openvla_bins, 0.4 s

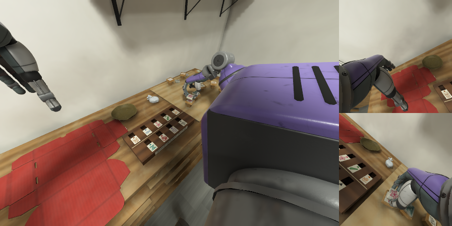R 116 -97 615, -1 74 68, -82 -39 42, 28, tips 15 25 124, 24 68 126, 6 69 125, -10 43 57. L -257 -39 231, 0 73 69, 79 42 -44, 96, tips 15 12 123, 21 -106 124, 4 -106 125, -13 -107 122. Base. Head -52 43. Camera 1239, 0 -73 -68

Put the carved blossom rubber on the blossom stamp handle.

128 137 137 124 126 130 36 129 127 129 128 128 128 128 128 128 128 129 127 128 128 128 128 128 128 255 128 128 128 128 128 128 128 128 128 128 128 128 128 128 128 128 128
